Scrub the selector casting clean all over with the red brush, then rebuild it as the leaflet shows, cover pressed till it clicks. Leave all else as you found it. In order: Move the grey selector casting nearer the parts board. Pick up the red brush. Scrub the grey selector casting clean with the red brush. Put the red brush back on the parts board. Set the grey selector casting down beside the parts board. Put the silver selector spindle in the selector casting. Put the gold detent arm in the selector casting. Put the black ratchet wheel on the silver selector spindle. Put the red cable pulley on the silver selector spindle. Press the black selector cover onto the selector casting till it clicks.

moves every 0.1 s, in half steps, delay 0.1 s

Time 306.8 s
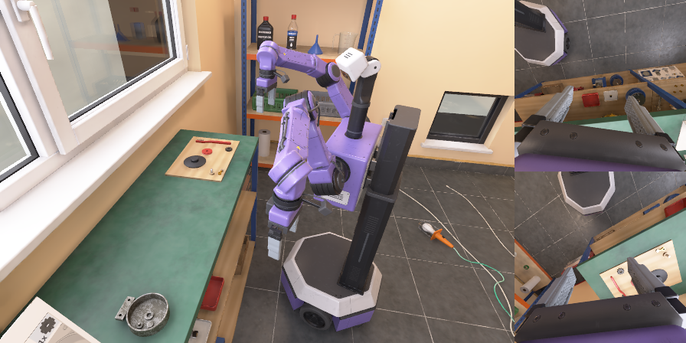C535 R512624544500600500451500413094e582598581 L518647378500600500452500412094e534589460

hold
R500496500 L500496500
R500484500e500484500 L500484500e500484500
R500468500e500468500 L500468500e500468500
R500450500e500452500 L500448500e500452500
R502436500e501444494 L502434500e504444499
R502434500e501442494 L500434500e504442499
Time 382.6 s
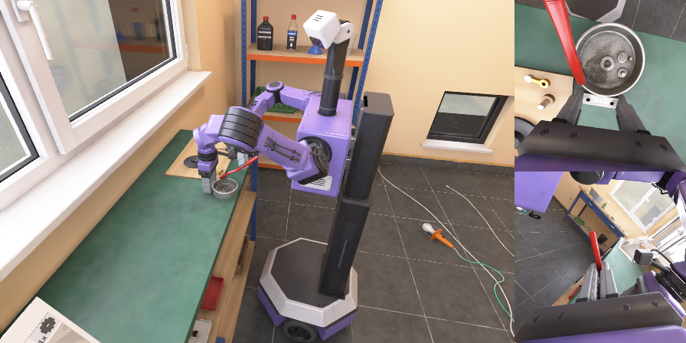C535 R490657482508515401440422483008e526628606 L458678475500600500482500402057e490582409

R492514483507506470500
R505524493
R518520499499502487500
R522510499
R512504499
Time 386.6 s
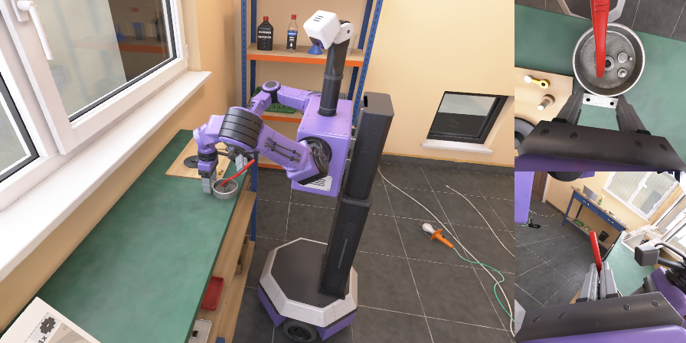C535 R488658474507516402428433484008e521626601 L458678475500600500482500402057e490583409

R479506497
R511496500
R535490500
R537490501
R522494501
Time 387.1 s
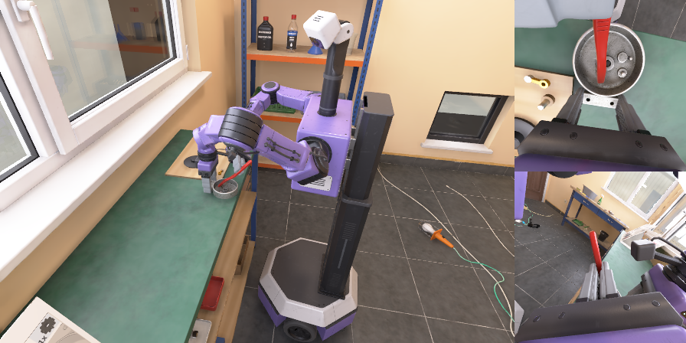C535 R487659474507516402428433484008e520627599 L458678475500600500482500402057e490583409

R490504498500498500500
R463512495
R460510496
R474506495
R488500493
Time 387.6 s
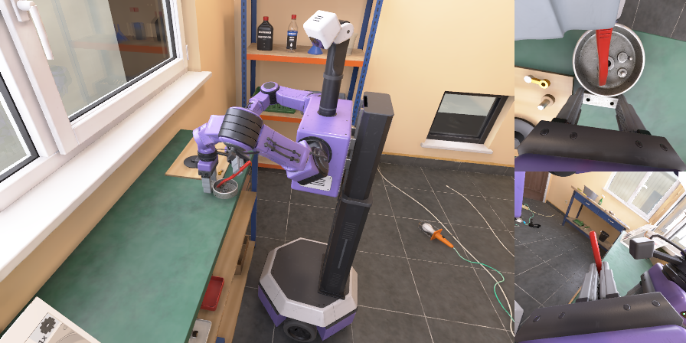C535 R484659474508516402428433483008e519627598 L458678475500600500482500402057e490583409

R495498487
R496500479
R499502478
hold
R501502492
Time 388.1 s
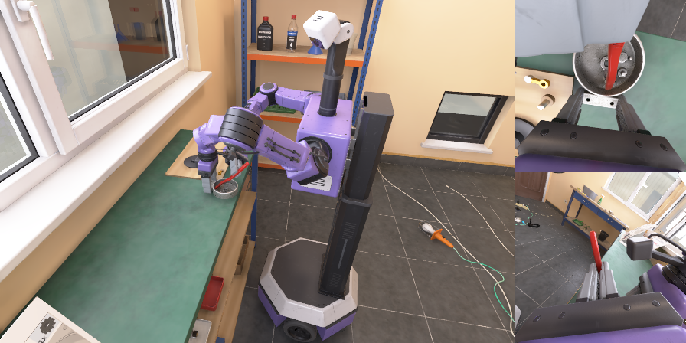C535 R483659471507516402428433483008e518627596 L458678475500600500482500402057e490583409

hold
hold
R530496500
R556494501498498499500
R558494502
R535498500
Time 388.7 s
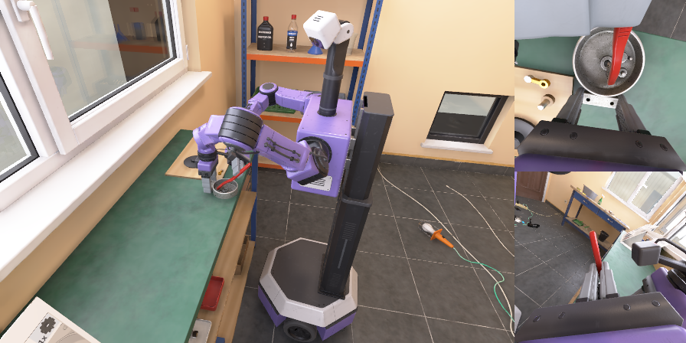C535 R486659470507516402428432484008e518627597 L458678475500600500482500402057e490583409

R498502499
R470504498
R468504499
R480504500
R505504502
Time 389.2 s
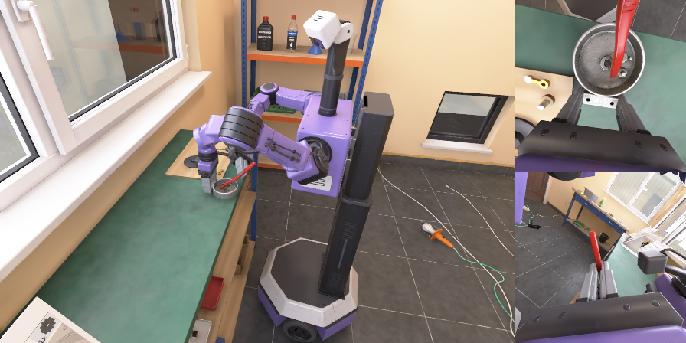C535 R488658470508515402429432483008e518628597 L458678475500600500482500402057e490583409

R527502503
R531500503
R519502502
R492502499502500496500e497504497 Le498502499
R470504498
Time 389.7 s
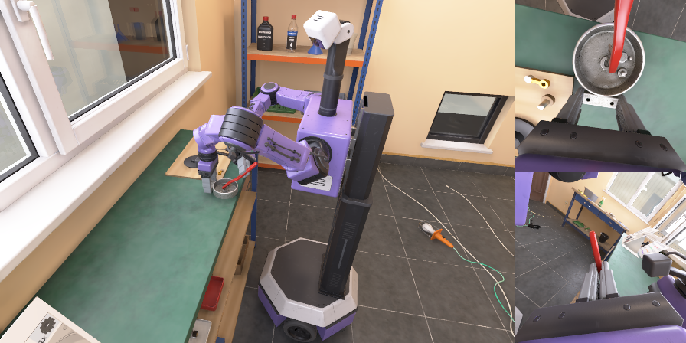C535 R491658470508515401429432484008e519628598 L458678475500600500482500402057e490583409

R468504499
R478504499
R504504500
R526504501
R530502502
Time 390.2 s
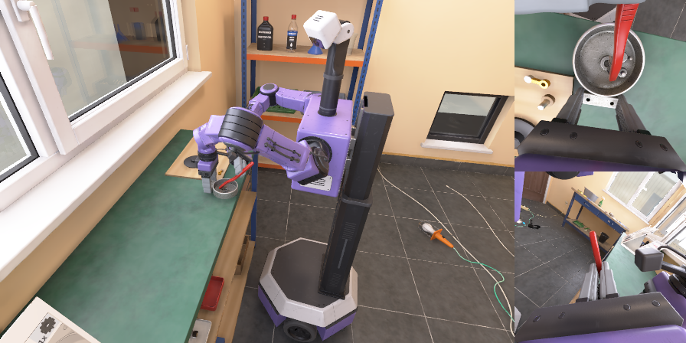C535 R488658470508515401429432484008e519628597 L458678475500600500482500402057e490583409

R519504502
R491504500
R470504500
R466504498
R477504498
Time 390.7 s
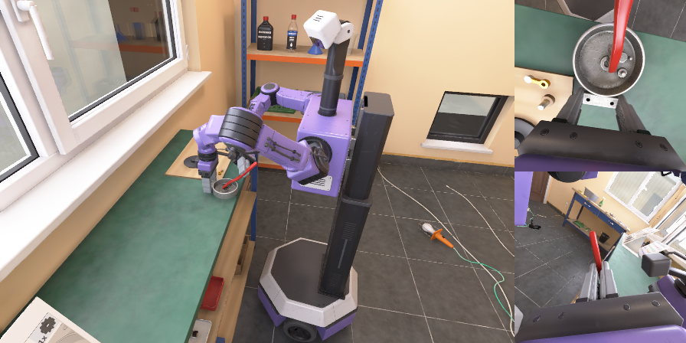C535 R490658470508515402428432484008e519628598 L458678475500600500482500402057e490583409

R505504498
R529504500
R530504500
R521504498
R507498490
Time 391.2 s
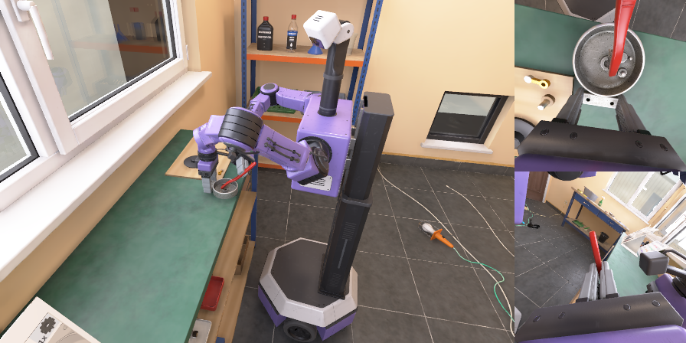C535 R490658470507515401429432484008e519628598 L458678475500600500482500402057e490583409

R501492483
R496496479
R494500480
R501506487
R514506493
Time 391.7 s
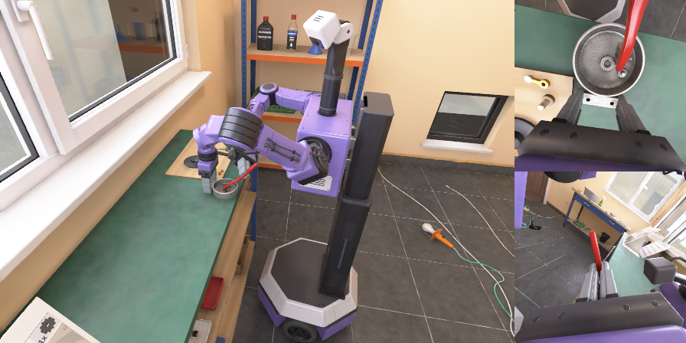C535 R491658467508516402428433483008e518628596 L458678475500600500482500402057e490583409

R517506496
hold
R494502499
R480500500
R478500501
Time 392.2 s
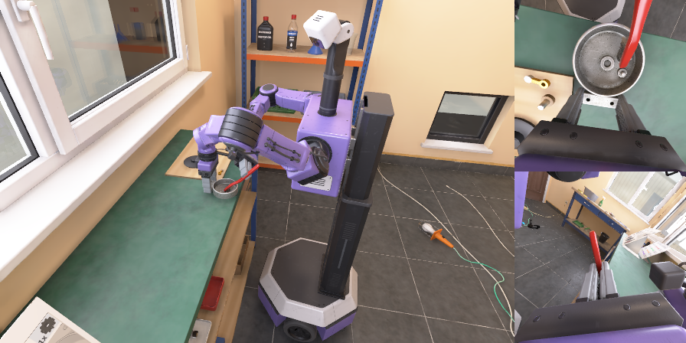C535 R493658466507516401429432484008e518629596 L458678475500600500482500402057e490583409

R485500500
R504504500
R520506500
R522504501
hold
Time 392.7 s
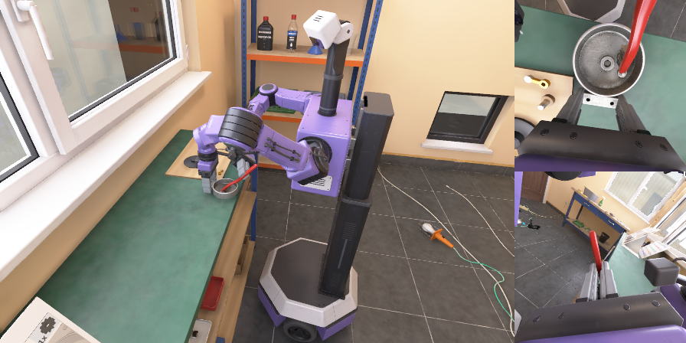C535 R491658466508516402429432484008e517628596 L458678475500600500482500402057e490583409

R512506507
R514512517
R513512530
R509512539
R502504540
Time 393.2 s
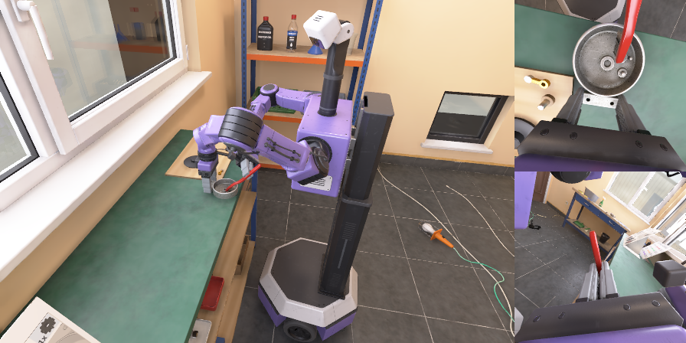C535 R494659468508516402428432484008e519629598 L458678475500600500482500402057e490583409

R496504540
R492490534501500507500
R488474527501500518500
R484470526502500531500
R482476527501500538500
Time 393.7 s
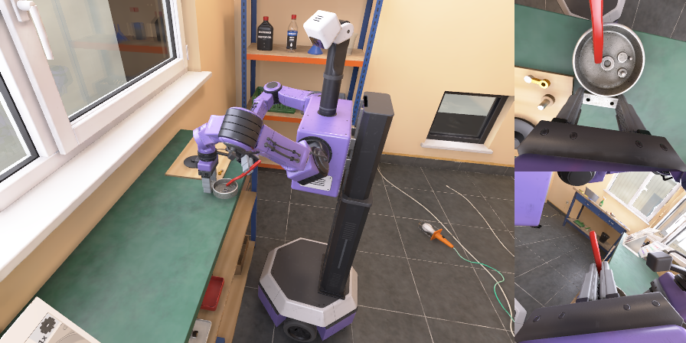C535 R494658476507516402430430484008e524627603 L458678475500600500482500402057e490583409

R483494528501500542500
R490510524500500544500
R496520518501500542500
R501526512501500538500
R503520508499500526500
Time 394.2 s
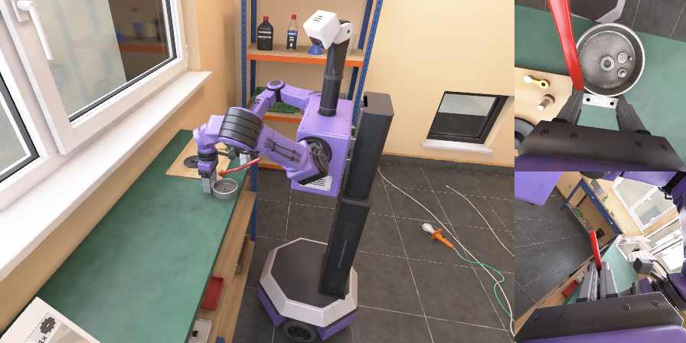C535 R491657480502518402452414483008e527627607 L458678475500600500482500402057e490583409

R503512503500500515500
hold
R500502500
hold
hold
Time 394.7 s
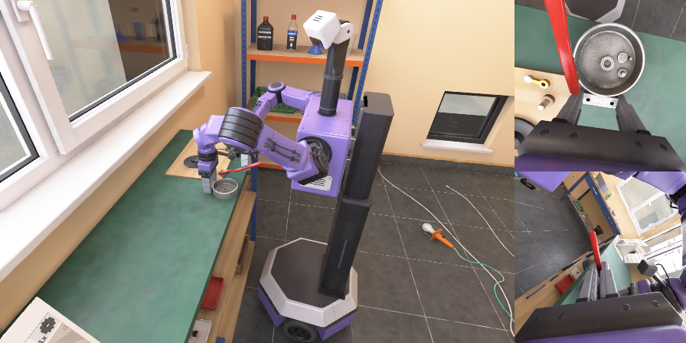C535 R492659481500518402463409483008e529630608 L458678475500600500482500402057e490583409

hold
R488504484
R475508472
R467514470
R462518481
R458520497
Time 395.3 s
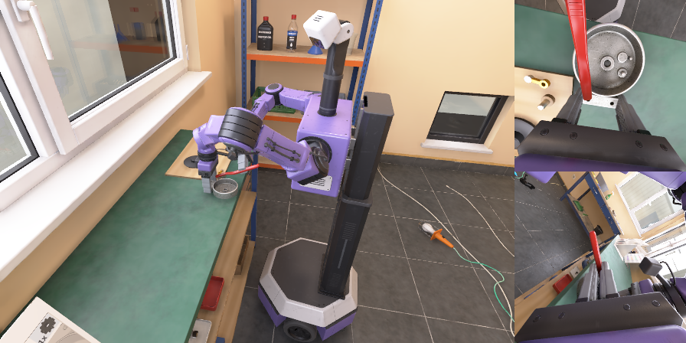C535 R488661478501518402463409483008e525631605 L458678475500600500482500402057e490583409

R454522506
R462518507
R479512504
R507504499
R527498494
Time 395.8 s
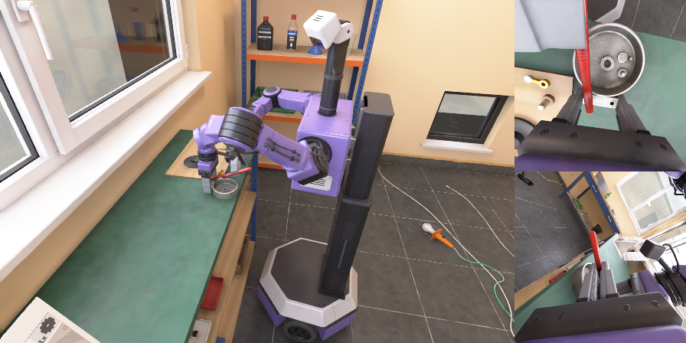C535 R482664478500518402464408484008e523634602 L458678475500600500482500402057e490583409

R528498495
hold
R496504500
R477508503
R472508503
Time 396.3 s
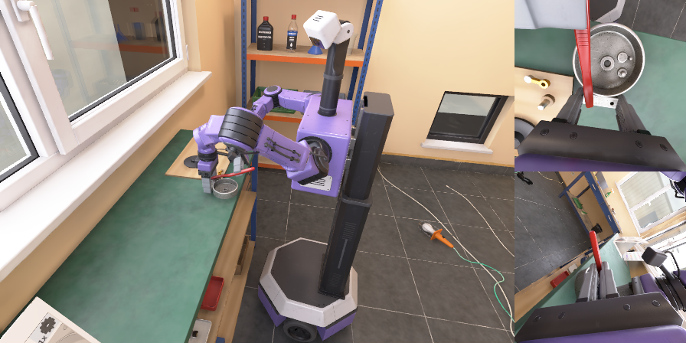C535 R484663478499518402464408483008e524633603 L458678475500600500482500402057e490583409

R484506502
R506502496
R524498491
R526498490
R517498492
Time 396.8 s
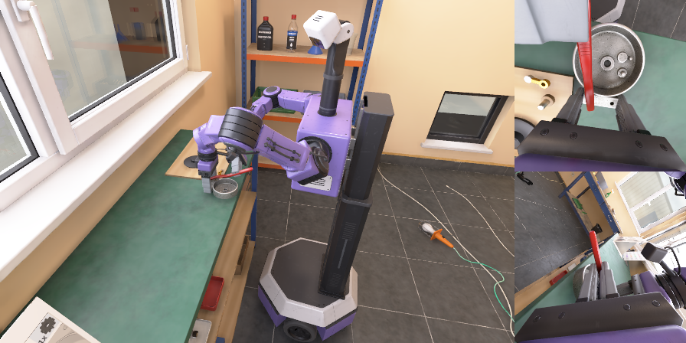C535 R483664478500518402464408483008e523633603 L458678475500600500482500402057e490583409

R494504489
R474508484e482510477
R472508485e485512480
R483506488
R506502487
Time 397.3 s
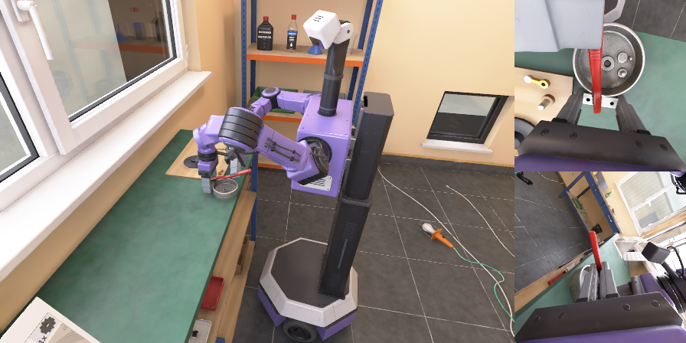C535 R481664475500518402464408483008e522634601 L458678475500600500482500402057e490583409

R521498483
R525498483
R515500487
R493504490
R475508491
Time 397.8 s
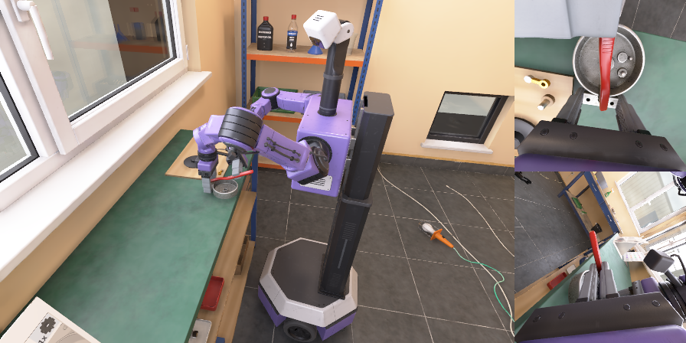C535 R484663473499518402464408483008e521634600 L458678475500600500482500402057e490583409

R473510492
R485506494
R510502491
R529498484
R531498485
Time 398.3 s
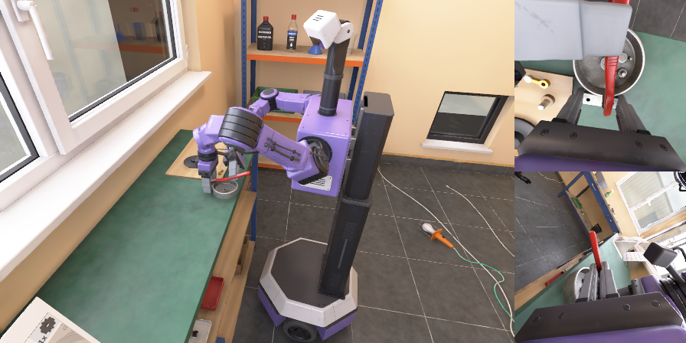C535 R481664471500518402464408483008e519635598 L458678475500600500482500402057e490583409

hold
R494504499
R474508504
R470510504
R481506503
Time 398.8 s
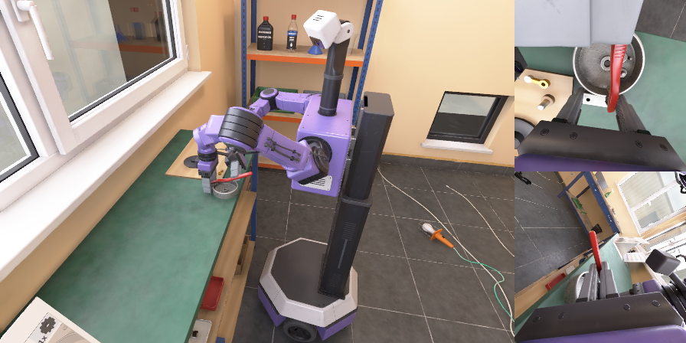C535 R482664470500518402464408483008e519634597 L458678475500600500482500402057e490583409

R509502500
R530498496
R533498495
R519498495
R493504501
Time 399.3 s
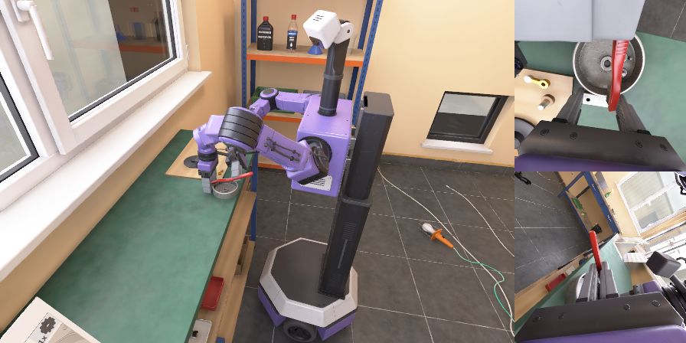C535 R484663470500518402465408484008e519634597 L458678475500600500482500402057e490583409

R473508506
R469510506
R481506505
R507502499
R530498496
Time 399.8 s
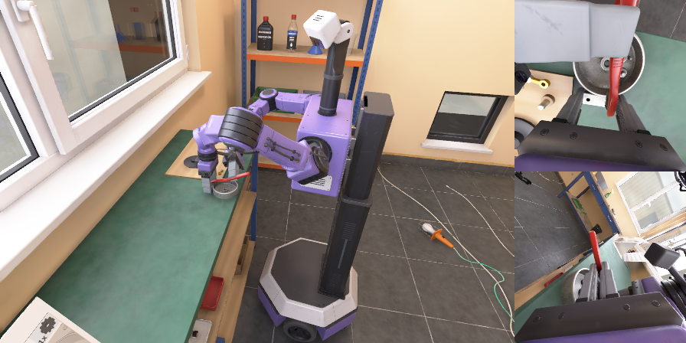C535 R480664470500518402464408483008e519635597 L458678475500600500482500402057e490583409

R533498495
R519498497
R493506501
R473510506
R469510506
